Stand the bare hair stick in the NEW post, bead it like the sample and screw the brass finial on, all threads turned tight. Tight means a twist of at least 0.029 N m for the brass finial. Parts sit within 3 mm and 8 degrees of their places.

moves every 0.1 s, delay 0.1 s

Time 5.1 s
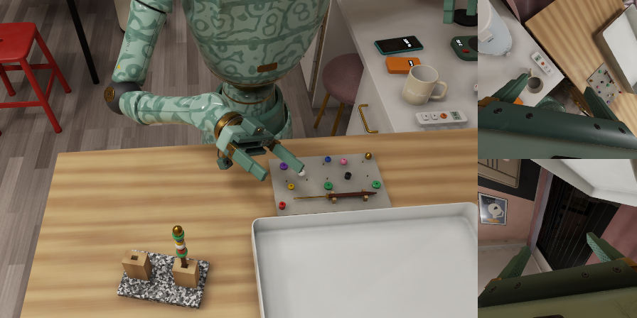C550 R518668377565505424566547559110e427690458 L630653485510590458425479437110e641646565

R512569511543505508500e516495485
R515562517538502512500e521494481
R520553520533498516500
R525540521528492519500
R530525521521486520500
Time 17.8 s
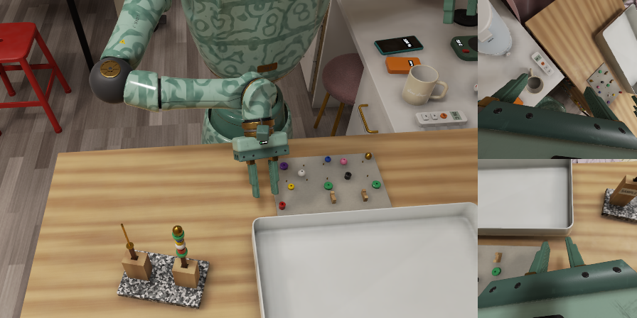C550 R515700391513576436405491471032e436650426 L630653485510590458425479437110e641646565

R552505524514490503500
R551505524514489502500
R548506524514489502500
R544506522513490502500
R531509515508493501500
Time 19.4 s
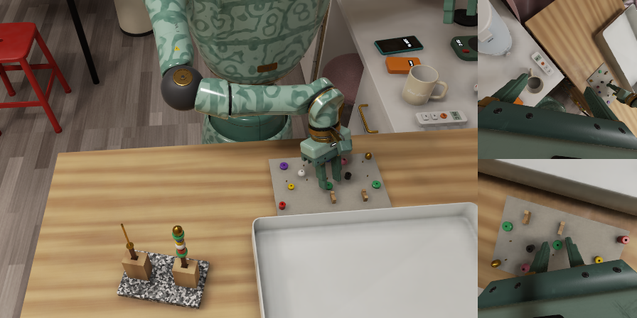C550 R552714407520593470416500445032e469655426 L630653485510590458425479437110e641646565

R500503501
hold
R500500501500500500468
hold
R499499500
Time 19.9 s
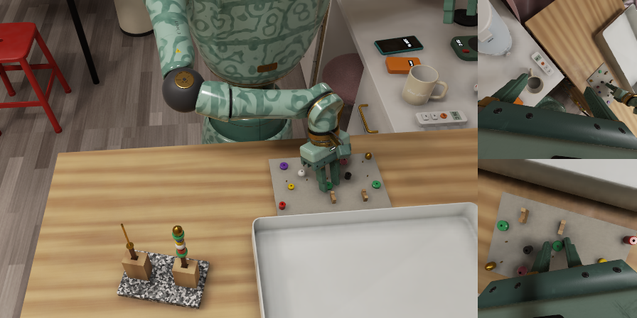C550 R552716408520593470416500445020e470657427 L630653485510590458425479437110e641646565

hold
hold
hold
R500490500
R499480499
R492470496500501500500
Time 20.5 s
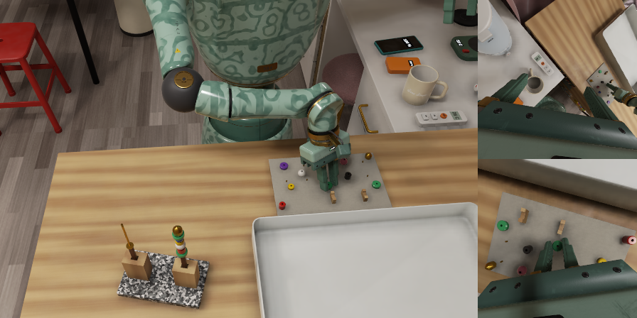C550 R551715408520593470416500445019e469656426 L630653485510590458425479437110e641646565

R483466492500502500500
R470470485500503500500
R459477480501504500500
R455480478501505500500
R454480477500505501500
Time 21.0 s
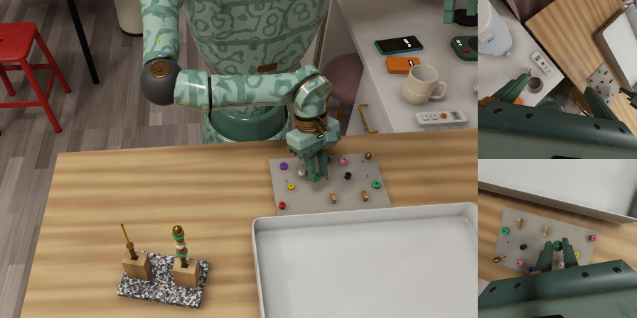C550 R540700402519593469414500449019e458648423 L630653485510590458425479437110e641646565

R454480477500505501500
R454481477500505500500
R455481478500505500500
R455480478500505501500
R455480478500505501500
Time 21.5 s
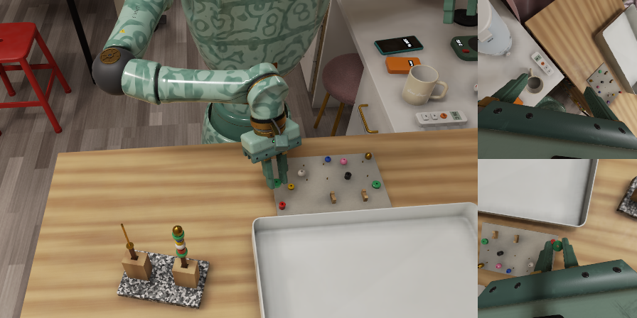C550 R515689390516593467410501457019e436641424 L630653485510590458425479437110e641646565

R455481477500505500500
R454480477500505500500
R455481478500504501500
R455480478500504501500
R455480478500505500500
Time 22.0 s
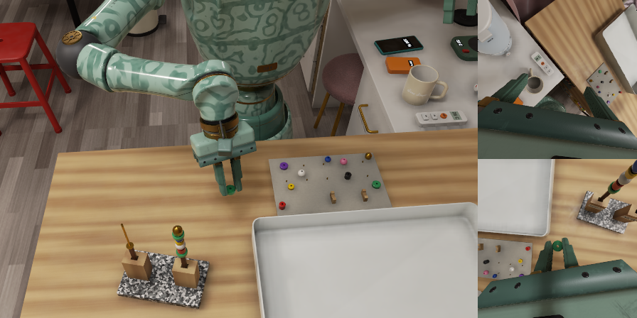C550 R491679378513593466407500464019e420636429 L630653485510590458425479437110e641646565

R455480478500505500500
R455481478500505500500e483488510
R455480478500505501500e486489509
R455480478500505501500
R458482479500504500500
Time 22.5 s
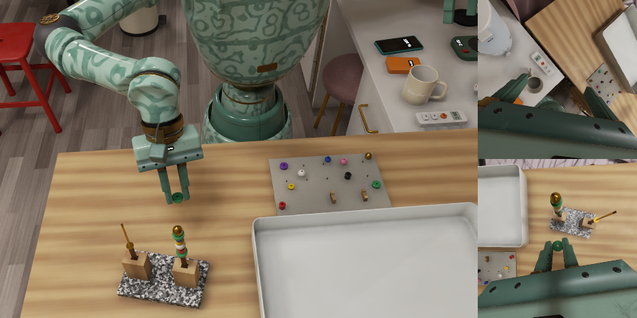C550 R467669367510593465404500473019e410631434 L630653485510590458425479437110e641646565

R463484482500504500500
R473487487499503501500
R484492493499502501500
R493497497
hold
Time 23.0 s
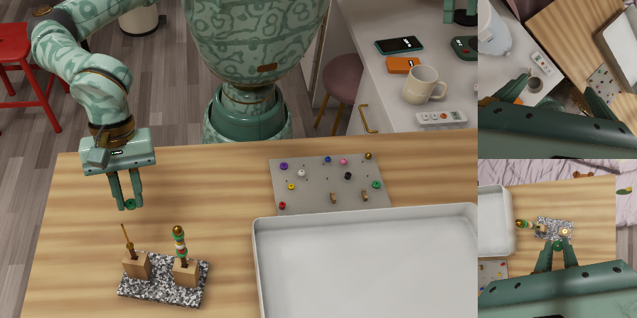C550 R450661359508593465402500478019e408629436 L630653485510590458425479437110e641646565

R500499500
hold
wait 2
R498500495
R496501489
R495501486
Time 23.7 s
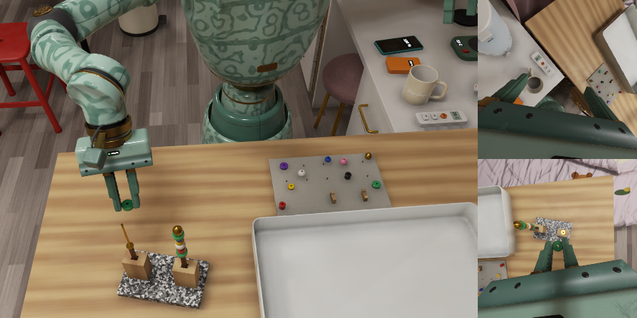C550 R449661357507593464402499479019e409629436 L630653485510590458425479437110e641646565

R495501487
R496501490
R497501494
R499502498
R500503500
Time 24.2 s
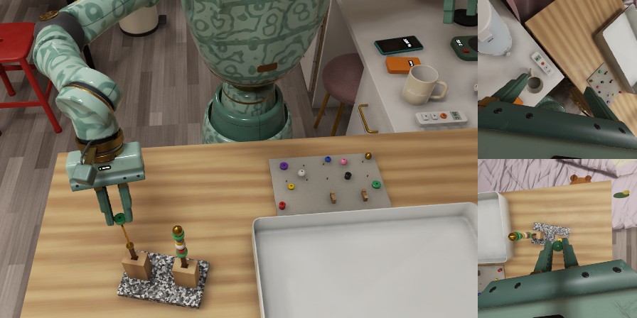C550 R447662351507593465402500479019e412629433 L630653485510590458425479437110e641646565

R500503500
R500503500
R500504501
R500504501
R500504501
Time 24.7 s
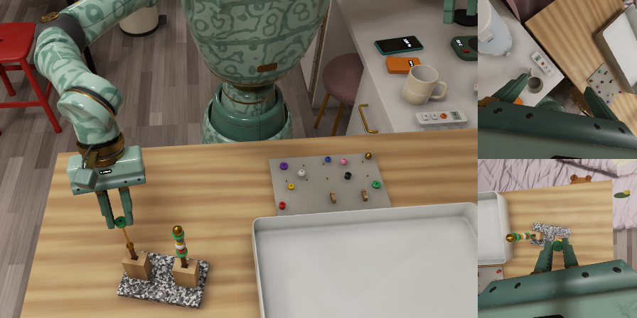C550 R447664351507593464402500479019e412630433 L630653485510590458425479437110e641646565

R500504500
hold
hold
hold
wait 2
R500499501
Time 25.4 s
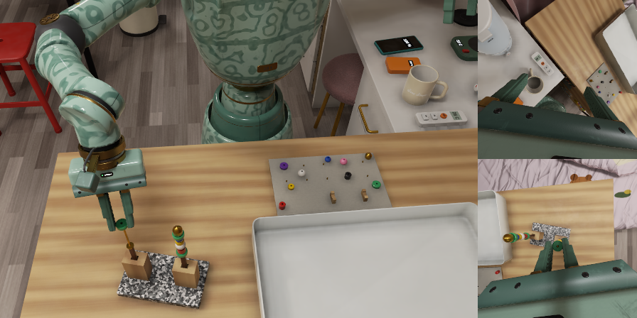C550 R447666351507593464402500479019e412631433 L630653485510590458425479437110e641646565

hold
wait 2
R499509501
R499519501
R500527502
R500529502
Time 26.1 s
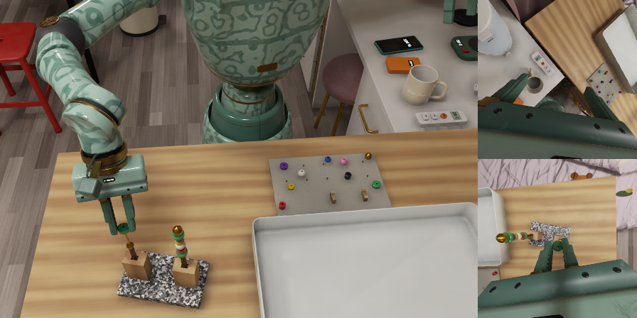C550 R447671352507593464402499479019e411632434 L630653485510590458425479437110e641646565

R500527502
R499522501
R499516501
R500511501
R500506501
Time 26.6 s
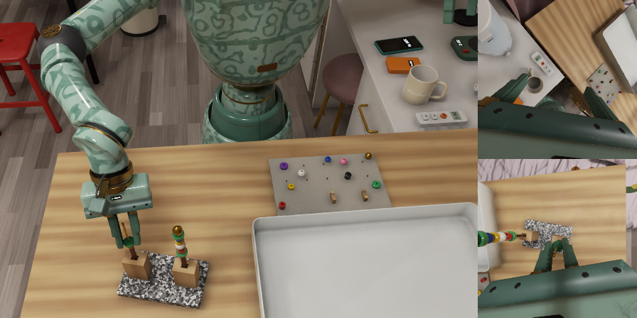C550 R447683352507593464402499479019e410637435 L630653485510590458425479437110e641646565

hold
hold
hold
R500501500500500500510
hold
R500500500
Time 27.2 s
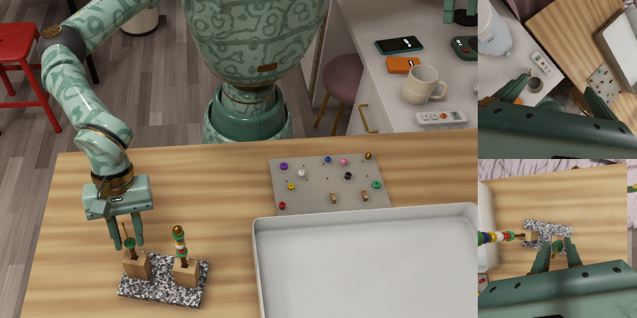C550 R447684352507593464402499479029e410638435 L630653485510590458425479437110e641646565

hold
R499497507
R497494518e485493510
R505495527501499499497
R521500530501497499500
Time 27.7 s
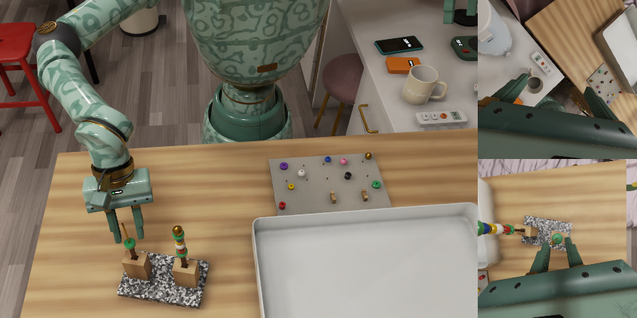C550 R447683357507593464402499479029e407637437 L630653485510590458425479437110e641646565

R536508529501496500500
R546513525500495500500
R551515523500495500500
R551515523501495500500
R551514523501495500500
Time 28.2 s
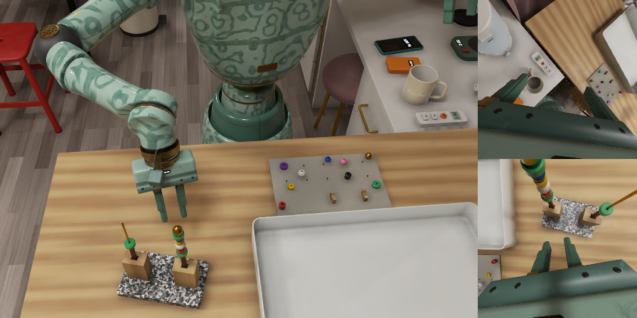C550 R468688370510593465404499471026e408639437 L630653485510590458425479437110e641646565

R550515522500495500500
R550515522500495500500
R551514522500494499500e529506486
R551514522500494499500
R550514522500495500500
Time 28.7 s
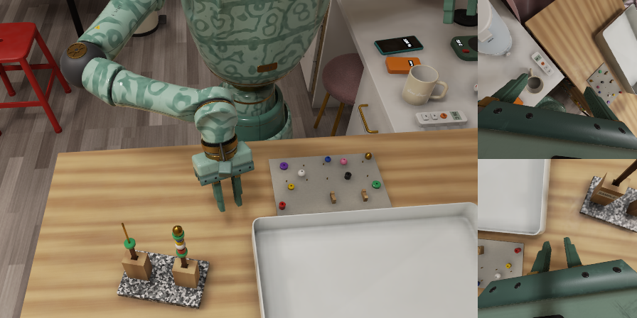C550 R496696382513593467407500462026e421643430 L630653485510590458425479437110e641646565

R550515522501495500500
R550514522501495500500
R542515519500496500500
R528518513499497500500
R515515507500498499500
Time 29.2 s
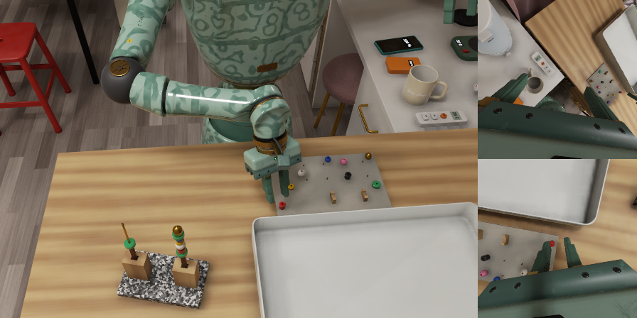C550 R520705392515594469411499455026e441649424 L630653485510590458425479437110e641646565

R505507503
hold
hold
hold
R500508500
R500516500
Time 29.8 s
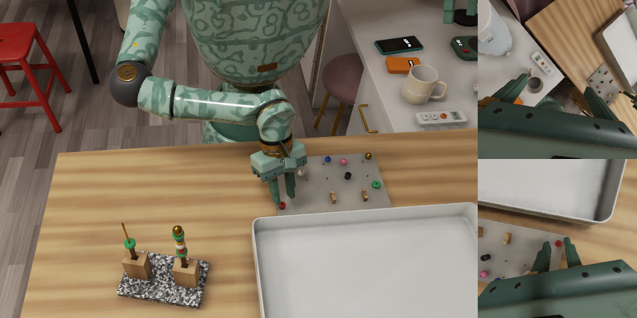C550 R523708393516594469411500454026e444651424 L630653485510590458425479437110e641646565

R500518500
R500516500
R500509500
hold
hold
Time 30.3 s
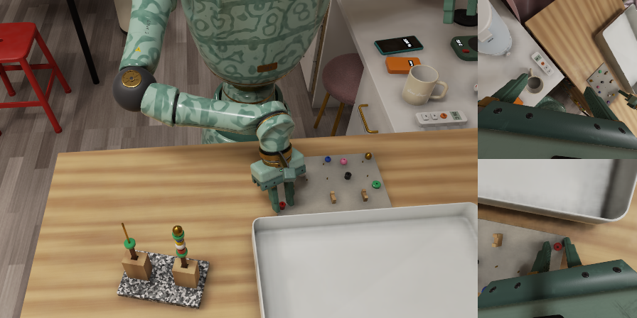C550 R523716393516594469411500454026e445655426 L630653485510590458425479437110e641646565

R500500500500500500473
hold
hold
hold
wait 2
R499490500
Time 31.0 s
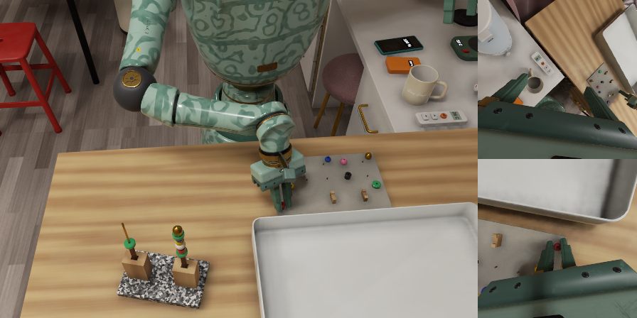C550 R523716393516594469411500454014e445655426 L630653485510590458425479437110e641646565

R498479500
R491468496500501500500
R482462491500502500500
R470464485500503500500
R460471481500504500500
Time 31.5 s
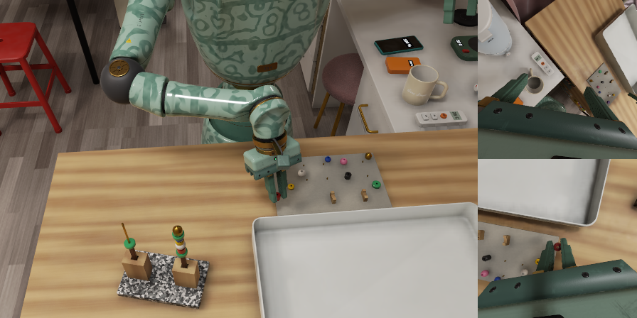C550 R518702390516594468411500455014e440649424 L630653485510590458425479437110e641646565

R455474479500505500500
R455474479500505501500
R455474479500505501500
R455473478500505500500
R455474478500505500500
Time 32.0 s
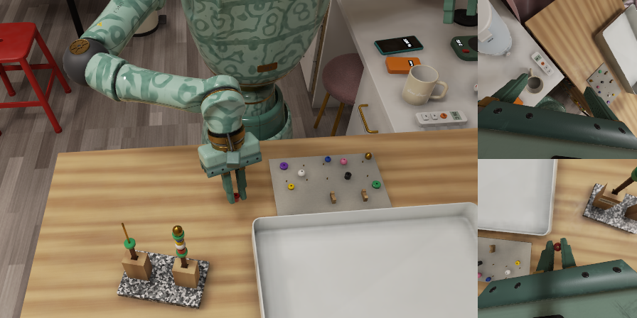C550 R494688379513593467407500463014e424640428 L630653485510590458425479437110e641646565

R455473478500505501500
R455473479500505501500
R456474479500505500500
R455474479500505500500
R455473479500505500500
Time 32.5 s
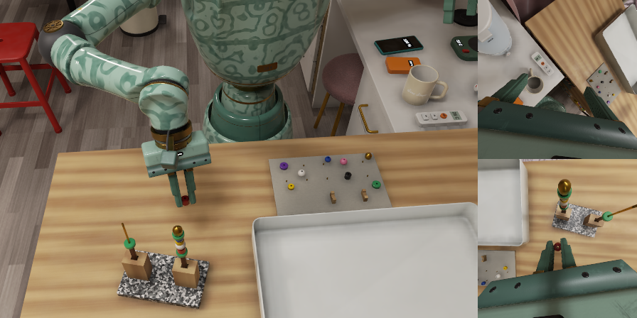C550 R470674368510594466404500472014e412634433 L630653485510590458425479437110e641646565

R459475480500505501500
R464478482500504501500
R473485488500503500500
R483490493
hold
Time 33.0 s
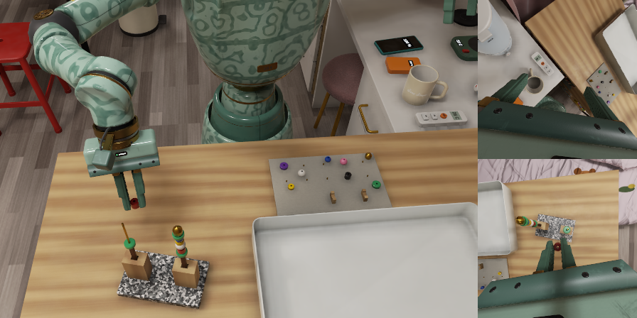C550 R451663360508594466402501478014e408630436 L630653485510590458425479437110e641646565

hold
R500500500
hold
R499500499
R498500495
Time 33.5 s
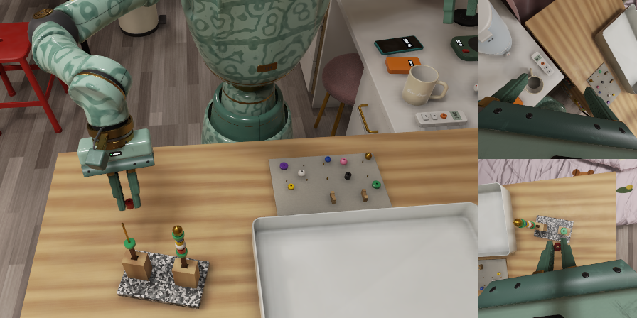C550 R450662359508594466402500478014e408629436 L630653485510590458425479437110e641646565

R496500489
R494500486
R494501486
R495501490499501501500
R497501494
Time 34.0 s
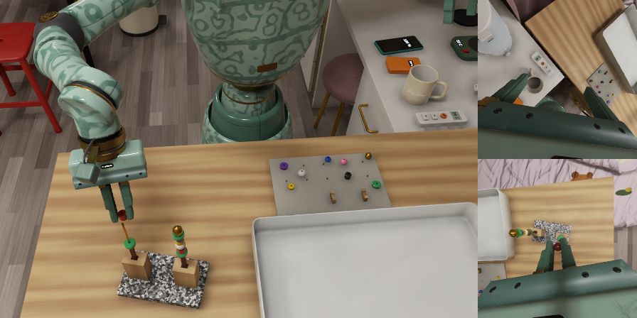C550 R448663353508594466402500479014e412630434 L630653485510590458425479437110e641646565

R499502497
R500503499
R499503500
R499503501
R500503501
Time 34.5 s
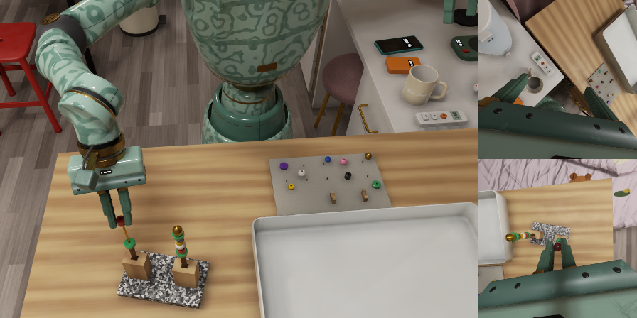C550 R447664352507594465402499479014e413630433 L630653485510590458425479437110e641646565

R500503501
Re499497500
R500500500
hold
hold
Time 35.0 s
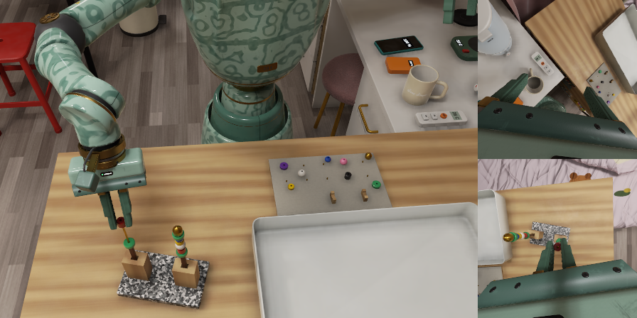C550 R447665352507594465402499479014e412630433 L630653485510590458425479437110e641646565

R500510501
R500521501
R499529501
R500530501
R500525501
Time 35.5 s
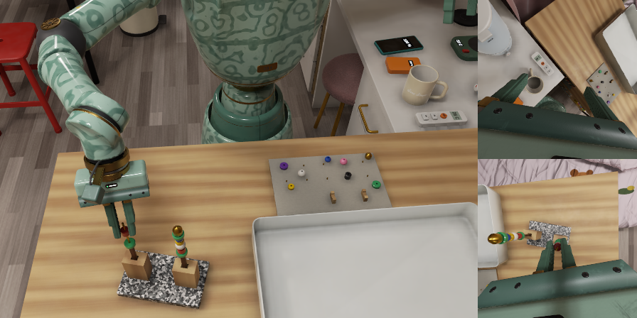C550 R447675352507594466402499479014e411633434 L630653485510590458425479437110e641646565

R500518501
R500509500
R499503500500499500511
hold
hold
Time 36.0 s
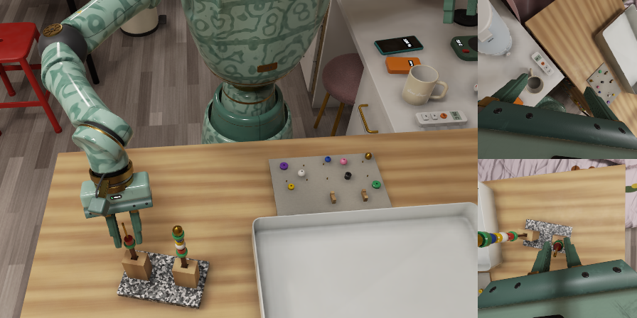C550 R447682352507594466402499478025e411637434 L630653485510590458425479437110e641646565

hold
R500498503
R498496512
R498495523500500499505
R510498531500498499500
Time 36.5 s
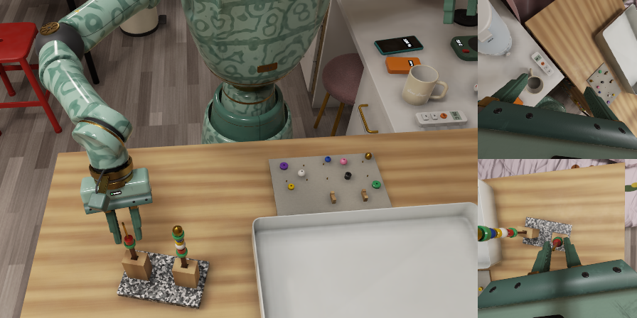C550 R447681355507594465402499479025e409637436 L630653485510590458425479437110e641646565

R525503535500496500500
R538508533501495500500
R545511531501494500500
R548513531501493500500e510502492
R547513530501493500500
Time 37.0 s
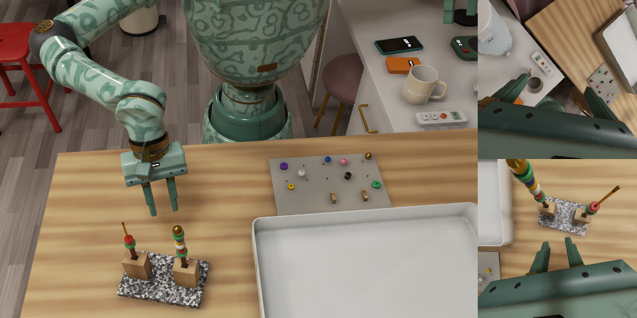C550 R464684372510594466404499471030e405637439 L630653485510590458425479437110e641646565

R547512530501493500500
R546513530501494500500
R547512530500494500500
R547512530500493499500
R547512530501493499500
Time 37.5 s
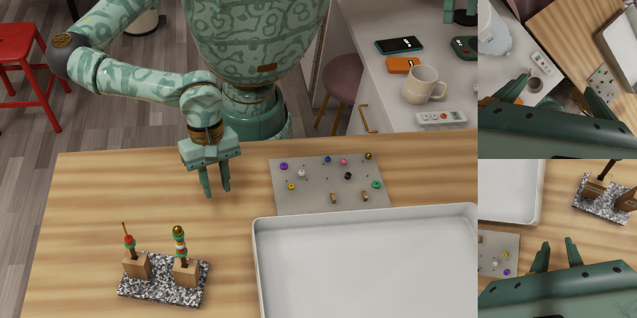C550 R489691387513594468409499460030e414640433 L630653485510590458425479437110e641646565

R546513530501494500500
R546513530500494500500
R547512531500493500500
R547512530500493500500
R546512530500494500500
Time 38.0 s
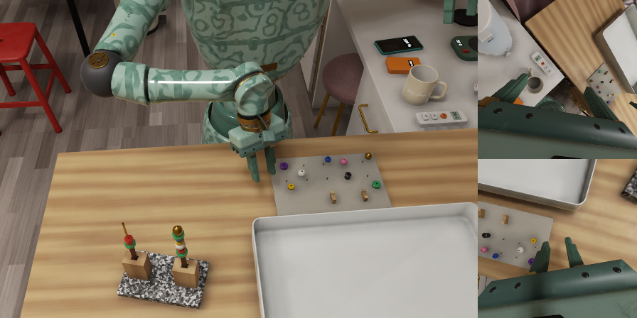C550 R514698403517594471414499449030e431646426 L630653485510590458425479437110e641646565

R546512530500494500500
R544512529500494499500
R532515522501495499500
R519516513
R507511505500499500500
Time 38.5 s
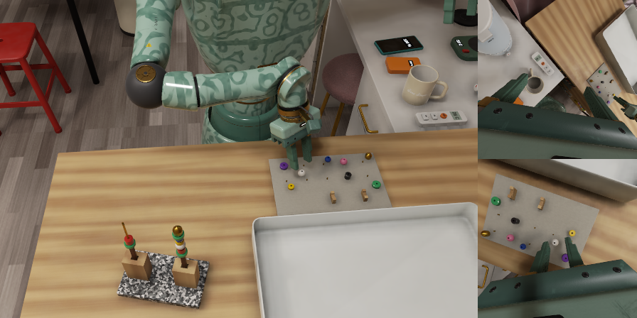C550 R535706416519594473419500441030e452651424 L630653485510590458425479437110e641646565

hold
R500499500
hold
R500501500
R500509499
R500517499
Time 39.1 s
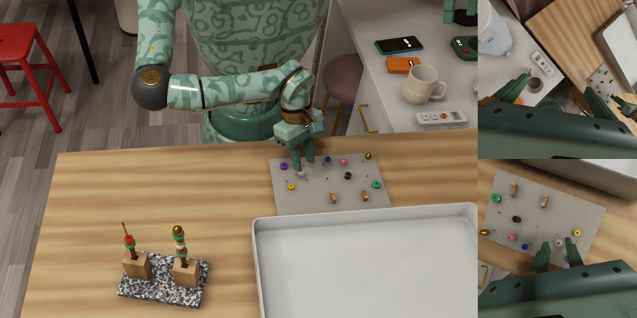C550 R536708417520594473420500440030e454653424 L630653485510590458425479437110e641646565

R500519500
R500517500
R500510500
hold
R500500500
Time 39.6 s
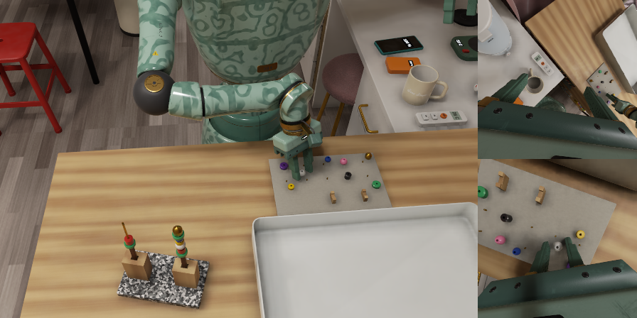C550 R537716416519594473420500441030e455658426 L630653485510590458425479437110e641646565

R500500501500500499470
hold
hold
hold
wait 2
R500490500
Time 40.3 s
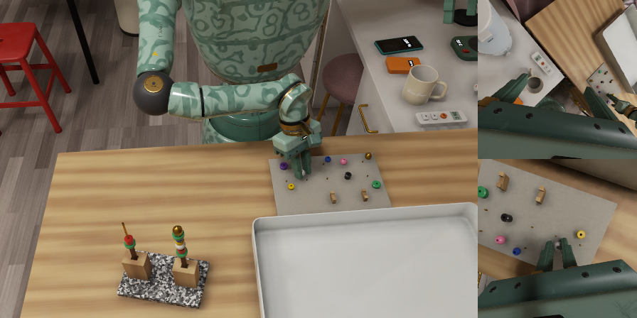C550 R537716417520594473420500441016e454658426 L630653485510590458425479437110e641646565

R498480499
R492470494500501501500
R483465489500502501500
R472468481500504500500
R462475475500506500500
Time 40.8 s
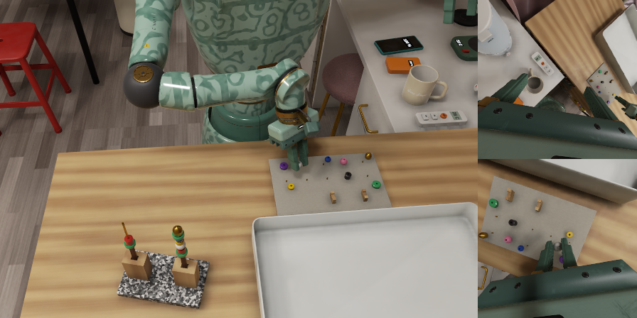C550 R532703413520594472419500442016e451651424 L630653485510590458425479437110e641646565

R458478471500506500500
R457479471500506501500
R458479472500506501500
R458479472500506500500
R458479471500506500500
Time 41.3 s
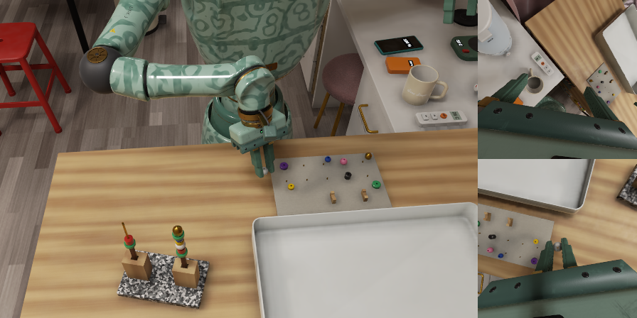C550 R510691399516594470413500451016e432643425 L630653485510590458425479437110e641646565

R458479471500506500500
R458479471500506501500
R457479472500507501500
R458479472500507500500
R458479472500506500500
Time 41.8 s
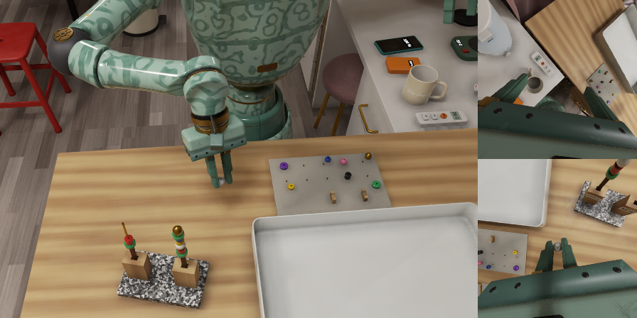C550 R487680384513594469408500462016e417636431 L630653485510590458425479437110e641646565

R458479472500506500500
R458479472500506501500
R458479472500506501500
R458479473499506501500
R461480474499506500500
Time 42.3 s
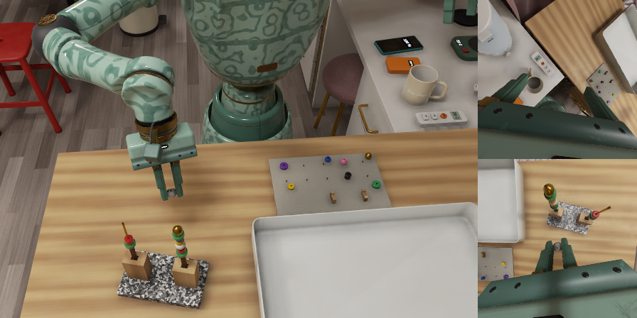C550 R464669369509594468404500472016e409632435 L630653485510590458425479437110e641646565

R465483477500505500500
R475487483500504500500
R485491490
R494496496499501501500
hold
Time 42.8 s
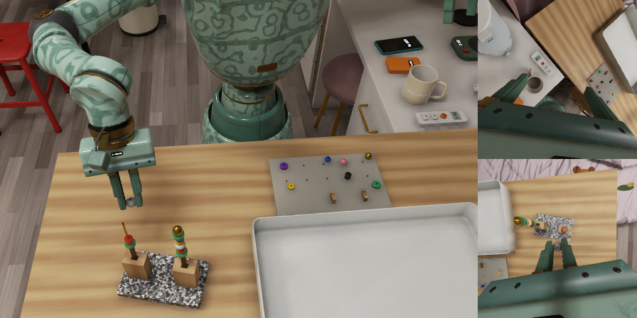C550 R450662360508594468402500478016e409630436 L630653485510590458425479437110e641646565

hold
hold
hold
R497500494
R495500488
R495501485
